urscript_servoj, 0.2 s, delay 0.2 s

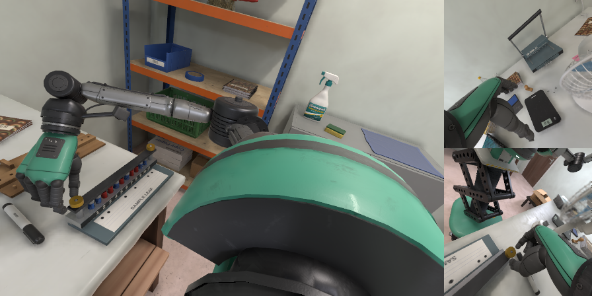R joints 77 70 -65 97 119 -91 -87, 446 -284 839, -2 1 -100, -39 92 2, 14, tips 15 26 124, 15 68 125, 6 44 74, -10 40 66, -21 39 60. L joints 104 53 -45 106 73 -109 41, 517 242 1131, 0 0 -100, -100 0 0, 96, tips 15 12 123, 21 -106 124, 4 -106 125, -13 -107 122, -28 -104 102. Torso joints 165. Base. Head -72 30. Camera 131 -86 1224, 15 -82 -55, -93 -31 22
servoj([1.3434, 1.2231, -1.1320, 1.6891, 2.0851, -1.5822, -1.5242]) # right
rq_move(217) # right
set_thumb([0.015, 0.026, 0.124]) # right
set_index([0.015, 0.068, 0.125]) # right
set_middle([0.006, 0.044, 0.074]) # right
set_ring([-0.010, 0.040, 0.066]) # right
set_little([-0.021, 0.039, 0.060]) # right
servoj([1.8109, 0.9292, -0.7833, 1.8489, 1.2704, -1.8969, 0.7216]) # left
rq_move(0) # left
set_thumb([0.015, 0.012, 0.123]) # left
set_index([0.021, -0.106, 0.124]) # left
set_middle([0.004, -0.106, 0.125]) # left
set_ring([-0.013, -0.107, 0.122]) # left
set_little([-0.028, -0.104, 0.102]) # left
set_torso([0.165])
set_base([0.000, 0.000, 0.0000])
set_head([-1.2555, 0.5243])

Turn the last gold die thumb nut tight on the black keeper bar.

servoj([1.3419, 1.3370, -1.1615, 1.8420, 2.1217, -1.5178, -1.5045]) # right
rq_move(219) # right
set_thumb([0.015, 0.027, 0.124]) # right
set_index([0.015, 0.067, 0.125]) # right
set_ring([-0.010, 0.041, 0.066]) # right
set_little([-0.021, 0.039, 0.059]) # right
servoj([1.8160, 0.9310, -0.7791, 1.8522, 1.2745, -1.9022, 0.7233]) # left
set_torso([0.163])
set_base([0.000, 0.000, -0.0001])
set_head([-1.2543, 0.5240])
